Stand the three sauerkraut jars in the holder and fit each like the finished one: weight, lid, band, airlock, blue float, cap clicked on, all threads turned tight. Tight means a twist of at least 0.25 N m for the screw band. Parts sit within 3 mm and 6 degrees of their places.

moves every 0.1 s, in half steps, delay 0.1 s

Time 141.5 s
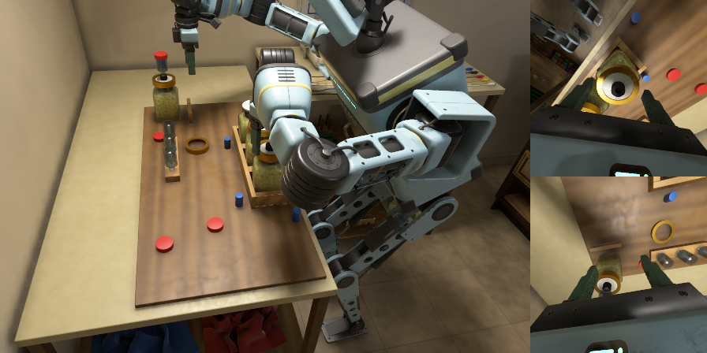C540 R449642531500600500534500406080e499604588 L512643444500600500428500431086e528606372

R512564437500470500500 L511484403500484500500e565496422
R512566432500468500504 L512496392500484500500
R513568435500468500500 L513502391500486500500
R512568437500468500504 L512502392500486500500
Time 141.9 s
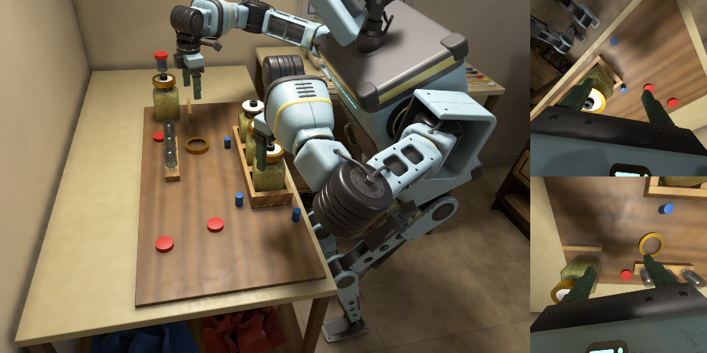C540 R452655518500600500553500415084e495610582 L514642423500600501435500424086e545608355

R512568437500468500500e479524462 L512502392498484499500
R513568435500468500503e479524460 L512504392498484499500e592510450
R512562439499470502500e482524458 L511516401500486500500e588510457
R510556444499472502500e485524462 L509528415500488500500
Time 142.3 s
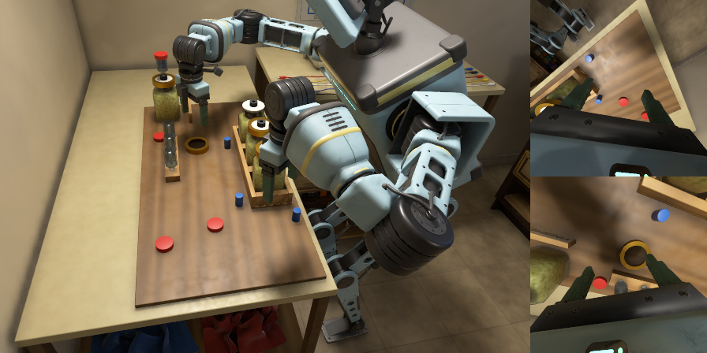C540 R455671502500600500574500433091e490616573 L517645398500600501446500416086e565611343

R507546458500480500500e489518469 L507540446498492499500
R505534470500488500500 L504542476
R501520485 L500524494
R501516496 L500508500
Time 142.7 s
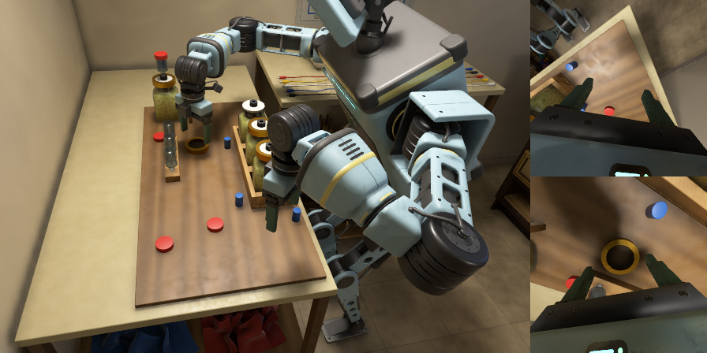C540 R456678497500600500579500439091e488619568 L518652392500600500448500415086e572615340

hold
hold
hold
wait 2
R500518500
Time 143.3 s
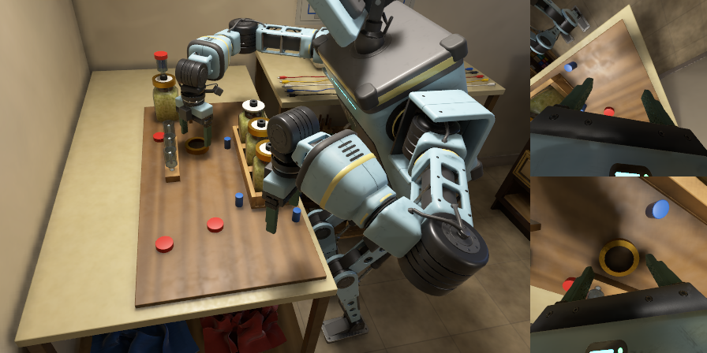C540 R456678497500600500579500439091e488620568 L518652392500600500448500415086e572615340

R502534501
R502538501
R500530500
R500518500
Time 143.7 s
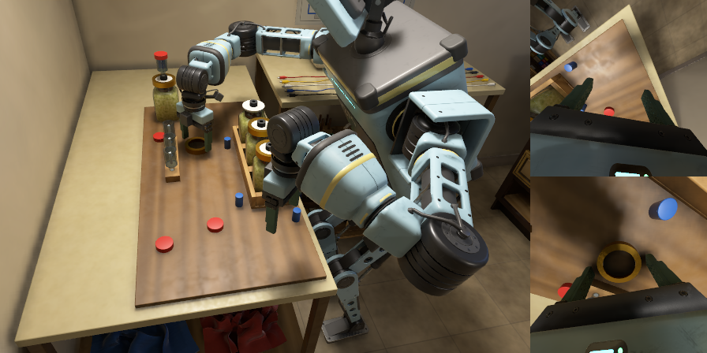C540 R457685497500600500579500439091e489624568 L518652392500600500448500415086e572615340

hold
hold
R500498500500500500469
hold
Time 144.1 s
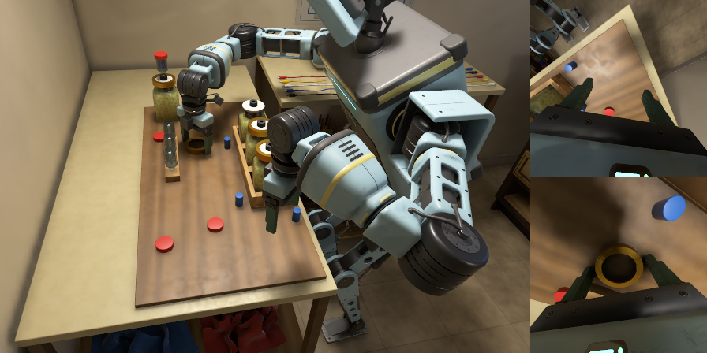C540 R457686497500600500579500439083e489624568 L518652392500600500448500415086e572615340

R500500500
hold
hold
hold
R500484500500496500500
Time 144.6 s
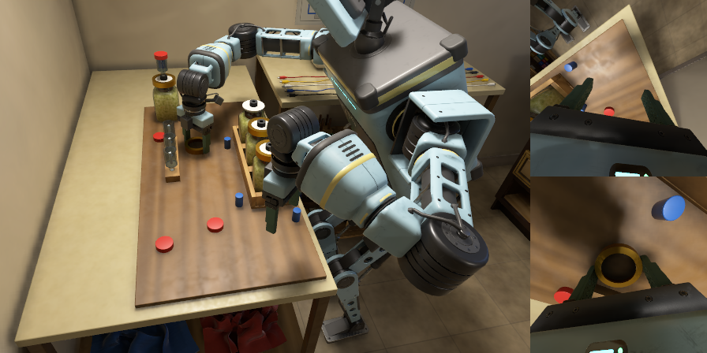C540 R457686497500600500579500439074e489624568 L518652392500600500448500415086e572615340

R500462500500490500500
R500440500500480500500
R503424499501472498500e499460497
R504414499501466498500e500454500
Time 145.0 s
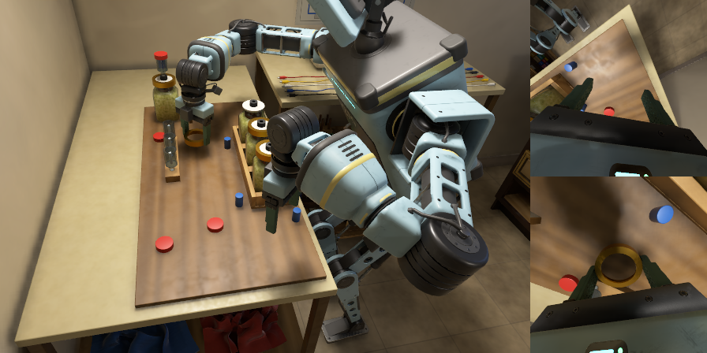C540 R457671497500600500589500454074e488618568 L518651393500600500448500415086e572614340

R506412500500464500500e501458503
R520420502500464500500e504464508
R535420503500464500500e506464513
R551430506500464500500e509468518 L500500500
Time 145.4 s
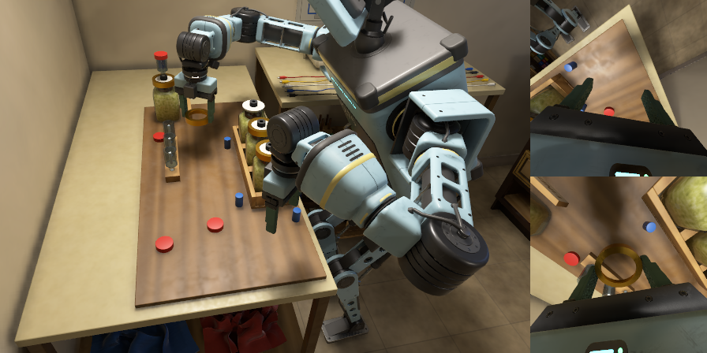C540 R461656498500600500597500477074e489609570 L518652392500600500448500415086e572615340

R562440510501464498500
R568448510501464498500
R575458510500464500500
R578462511500464500500
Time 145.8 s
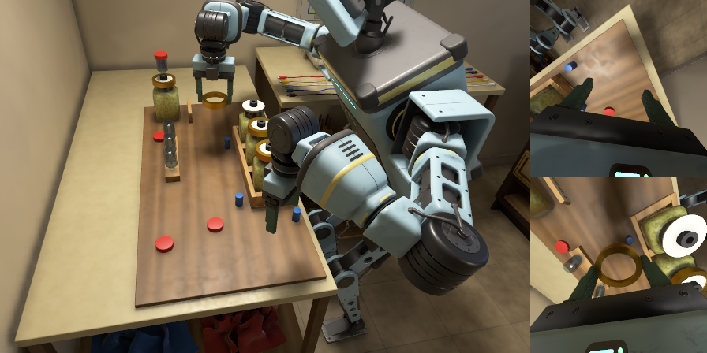C540 R478642500500600500600501508074e492605574 L518652392500600500448500415086e572615340

R580466511501464498500e510480514
R580470511501466498500e511476512
R577476508500468500500
R563490508500474500500
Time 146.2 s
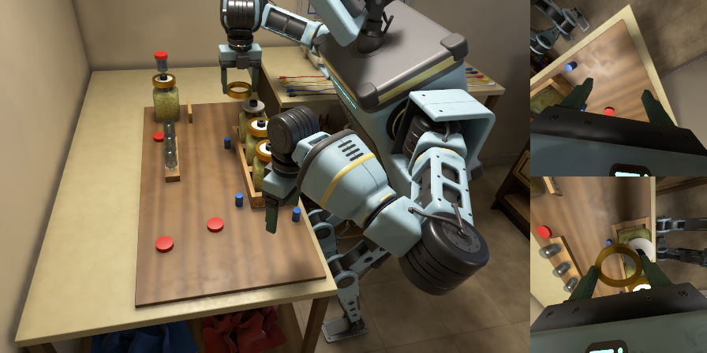C540 R495636503499600500594501533074e494600578 L518652392500600500448500415086e572614340

R544502506501484498500
R524516504501492498500
R508524501
R500520500
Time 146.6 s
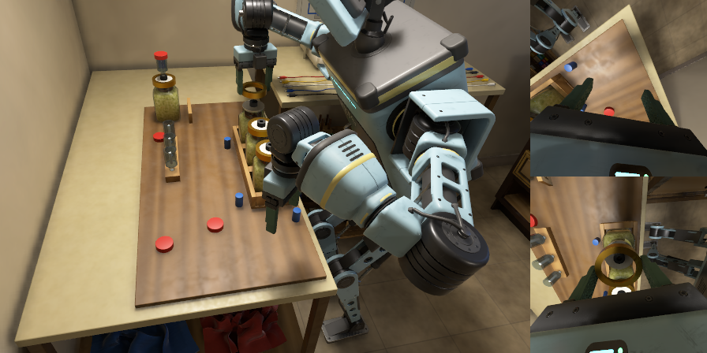C540 R500639503500600500592500538074e494602579 L518652392500600500448500415086e572614340

R498512499
hold
hold
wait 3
R501510498
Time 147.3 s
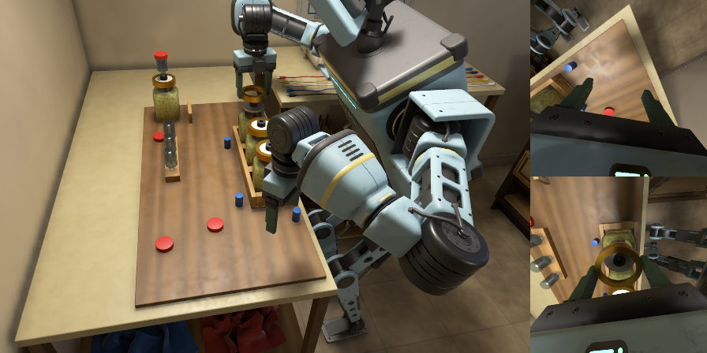C540 R499641503500600500592500538074e494603579 L518652392500600500448500415086e572614340

R503520497
R503526499
R500528500
R500528500
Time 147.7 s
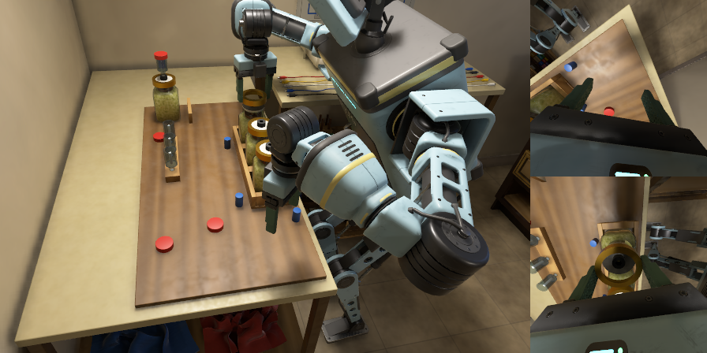C540 R500646503500600500592500538074e493606579 L518652392500600500448500415086e572614340

R500522500
R500516500
R500510500
hold
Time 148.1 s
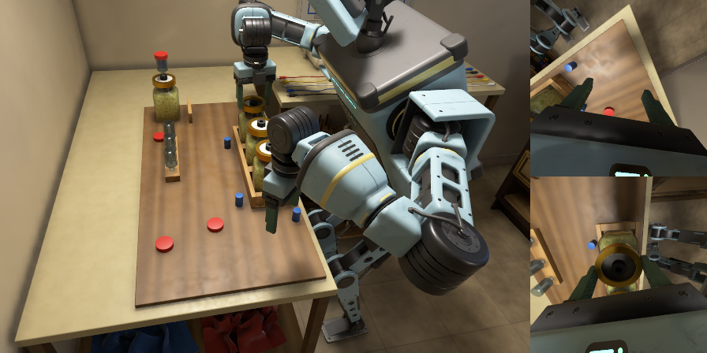C540 R500650503500600500592500538074e493608579 L518652392500600500448500415086e572614340

hold
R500502500500526500500
R500502500500554500500e502488501
R500502500500576500500
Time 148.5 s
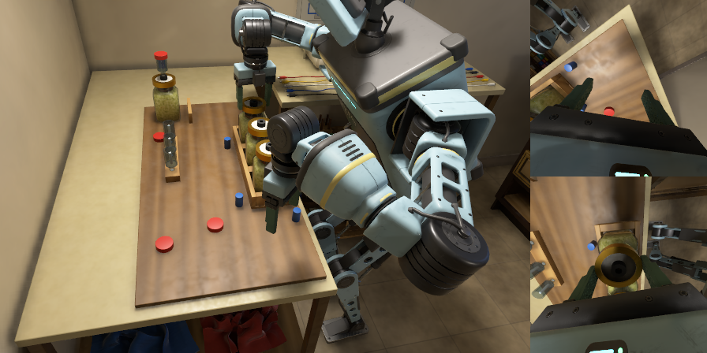C540 R500650503500600500597500525074e494607579 L518652392500600500448500415086e572614340

R500502500500592500500
R500502500500600500500
R500502500500600500500e503486503
R500502500498600499500
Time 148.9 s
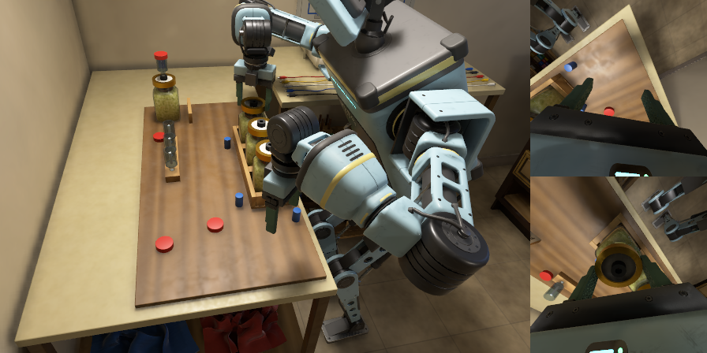C540 R500650503500600500586500449074e494604580 L518652392500600500448500415086e572614340

R500502500498600499500
R500502500498600499500e504486499
R500502500498600499500
R501502498498600499500
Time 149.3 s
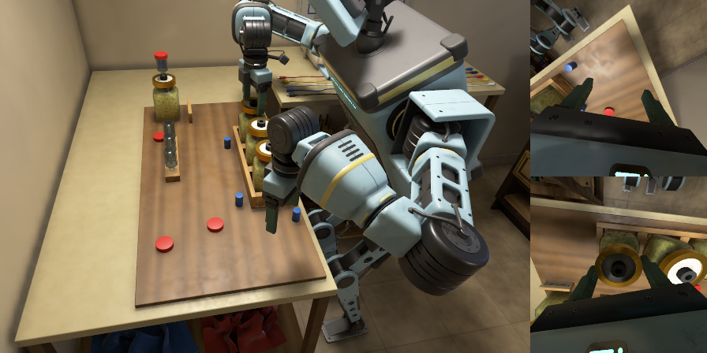C540 R500650503500600501536501407074e495601580 L518652392500600500448500415086e572614340

R501502498498600499500e504484499
R501502498498600499500
R501502498498600499500
R501502498497600501500
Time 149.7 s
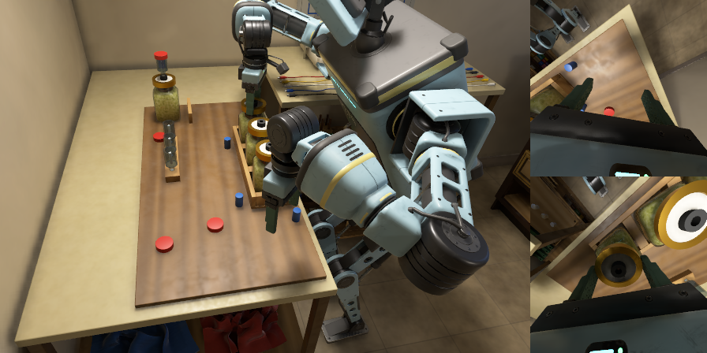C540 R500651503500600501461501408074e495598580 L518652393500600500448500415086e572614340

R501502498497598501500
R499502497497584501500e506484502
R499502497497564501500
R499500497497536501500
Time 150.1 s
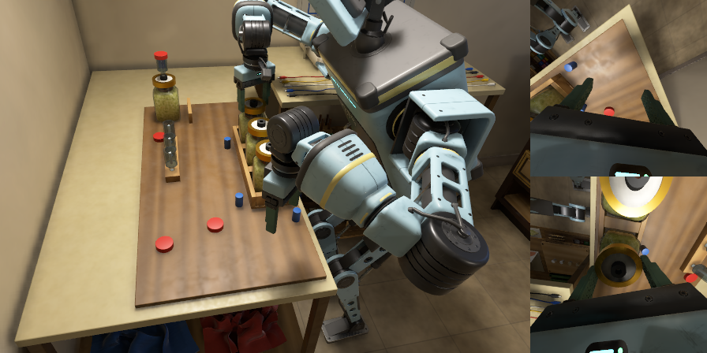C540 R500651503501600501412501453074e496596580 L518652393500600500448500415086e572614340

hold
hold
R499500497497500501512
hold
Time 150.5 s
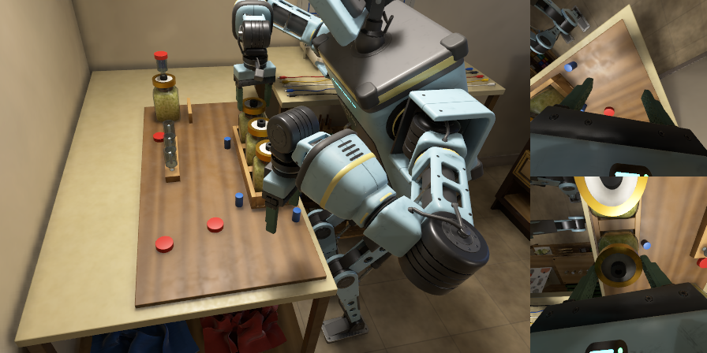C540 R500651503501600501408501462075e496595580 L518652393500600500448500415086e572614340

R500500500
hold
R500500500500494500500
R500500500500472500500
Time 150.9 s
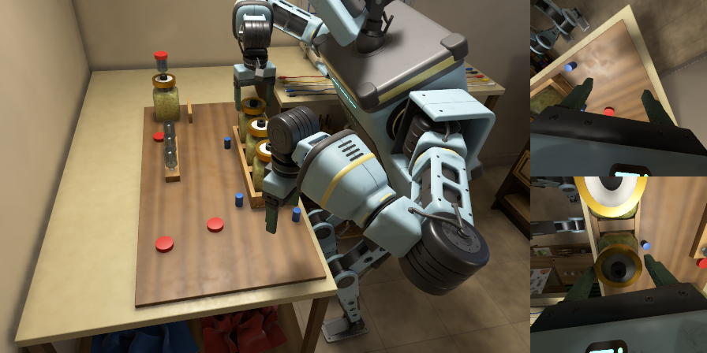C540 R500651503500600500408500460086e496596581 L518652392500600500448500415086e572614340

R500500500500446500500
R500500500500420500500
R500500500500402500500e497510497
R500500500500394500500
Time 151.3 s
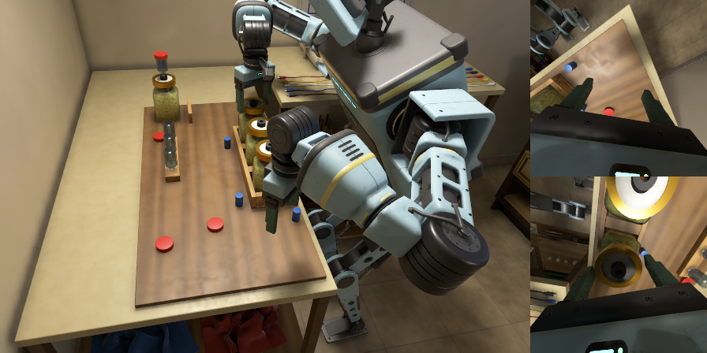C540 R500651503501600500436500423086e496598580 L518652392500600500448500415086e572614340

R500500500500394500500
R500502500501394503500
R500500500499394502500e498510499
R500500500500394500500
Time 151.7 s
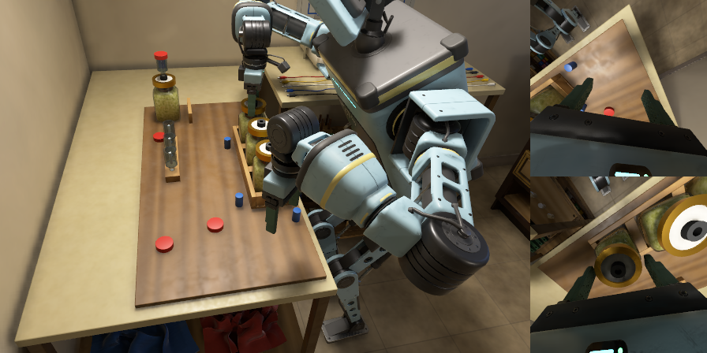C540 R500651503500600500512500401086e495601580 L518652392500600500448500415086e572614340

R499500502502394501500
R500500500502394501500e495514496
R500500500500394500500
R500500500500394500500e498510499
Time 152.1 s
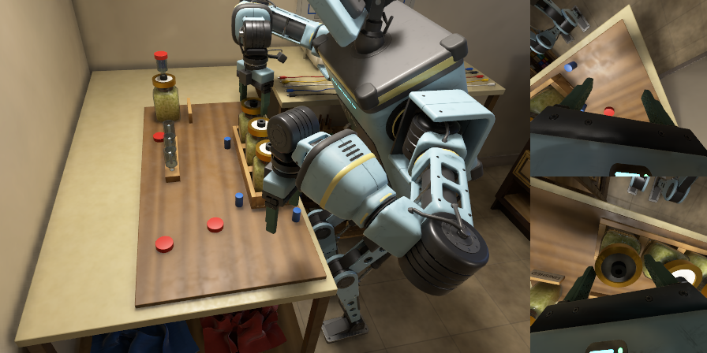C540 R500651503500600500580500440086e494605580 L518652392500600500448500415086e572614340

R500502500502392501500
R500500500502392501500
R500500500500394500500e498512499
R500500500500394500500
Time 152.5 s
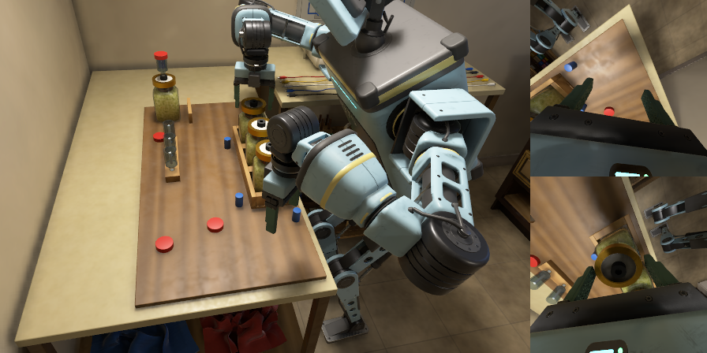C540 R500651503500600500596500528086e493607579 L518652392500600500448500415086e572614340

R500500500500394500500
R500500500500394500500e499508497
R500500500500394500500
R500500500502394501500
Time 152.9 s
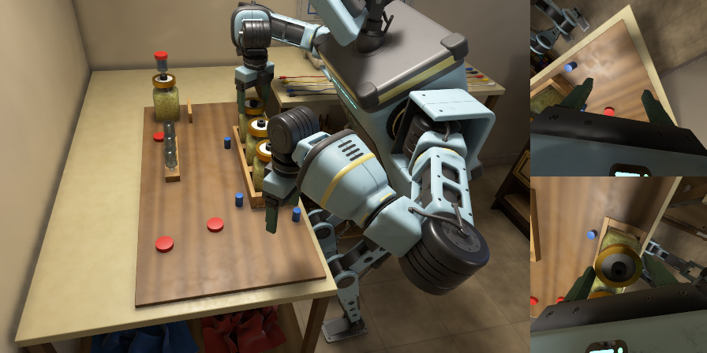C540 R500651503500600500555500584086e493610579 L518652392500600500448500415086e572614340

R500502500502392501500
R500500500500394500500e499508497
R500500500500394500500
R500500500500394500500e501492503
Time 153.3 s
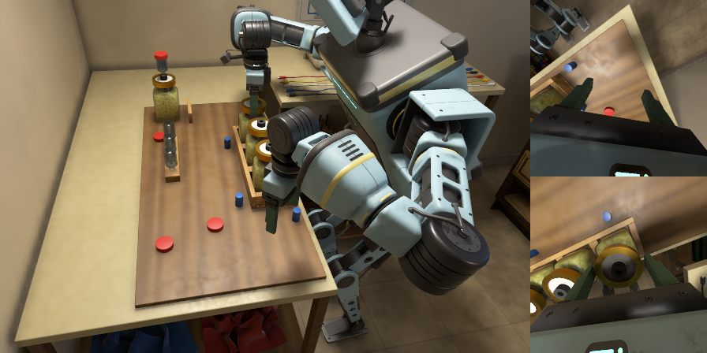C540 R500651503500600500467500594086e492613578 L518652392500600500448500415086e572614340

R500500500500396500500e503488505
R500498500500412500500
R500500500500432500500e500500500
R498502499500462500500
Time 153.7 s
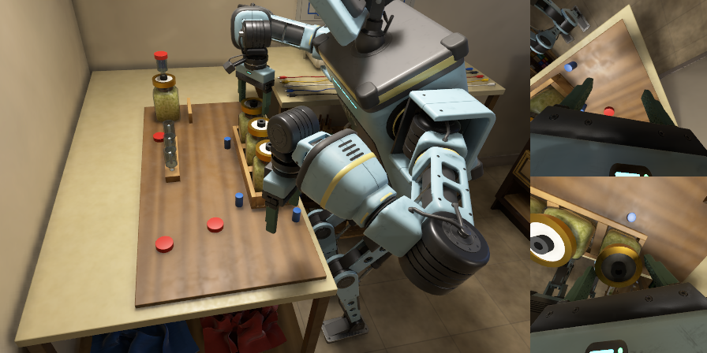C540 R500651503500600500415500553086e493611578 L518652392500600500448500415086e572614340

hold
R500500500
R500500500500500500475
hold
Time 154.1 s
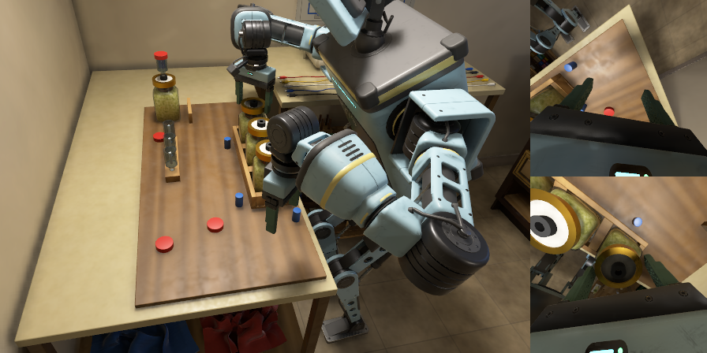C540 R500651503500600500413500549086e493611578 L518652392500600500448500415086e572614340

hold
hold
hold
hold
R500500500500528500500
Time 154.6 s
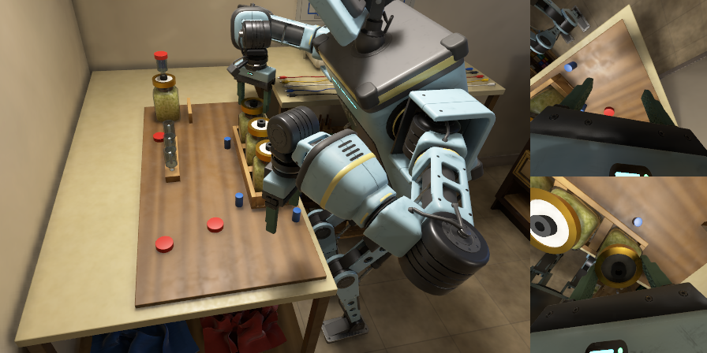C540 R500651503500600500414500551074e493611578 L518652392500600500448500415086e572614340

R500500500500556500500
R500500500500578500500
R500500500500596500500e502490507
R500500500498604499500
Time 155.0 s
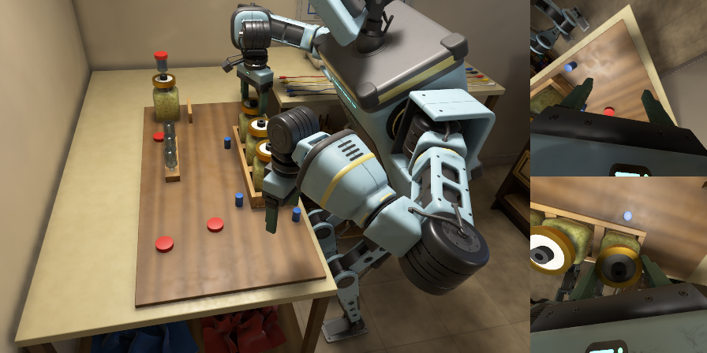C540 R500651503500600500462500592074e493610579 L518652392500600500448500415086e572614340

R500500500498604499500
R500500500500602500500e503482503
R500500500500602500500
R500500500497604501500
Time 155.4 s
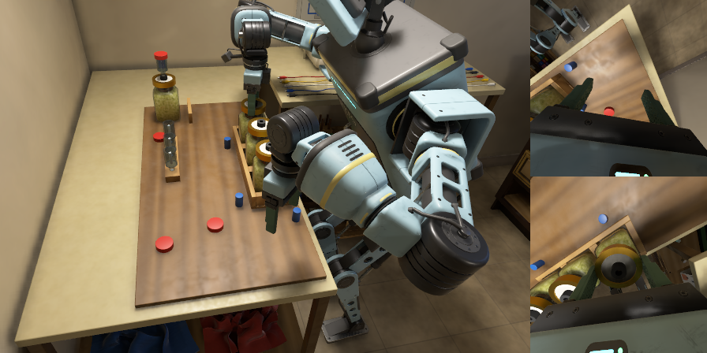C540 R500651503501600501529499596074e493607579 L518652392500600500448500415086e572614340

R501500498499604502500
R501500498500604500500e503486503
R501500498497604501500
R501500498497604501500
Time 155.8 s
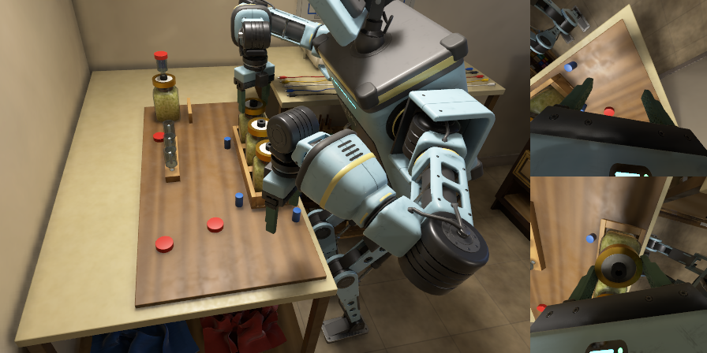C540 R500651503501600501589499546074e494605580 L518652393500600500448500415086e572614340

R499500497499604502500e503488505
R499500497499604502500
R499500497499604502500e504482506
R498500499499602502500
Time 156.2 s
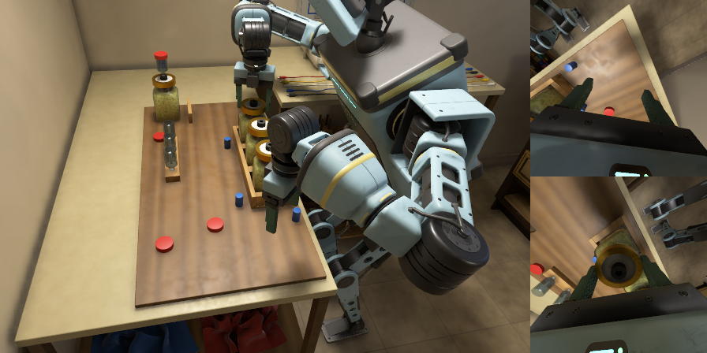C540 R500651503501600501592499460074e495602580 L518652393500600500448500415086e572614340

R498500499499604502500
R498500499499604502500
R499500497499604502500e504484501
R499500497499604502500
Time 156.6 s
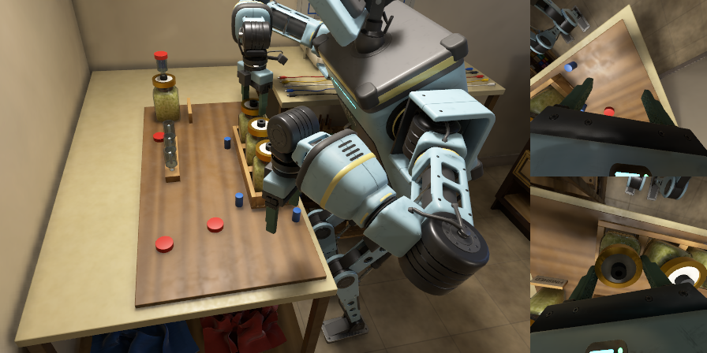C540 R500652503501600500545500411074e495599580 L518652393500600500448500415086e572614340

R498500499499600502500
R498500499499586502500e505484504
R498500499500570500500
R498500499500556500500
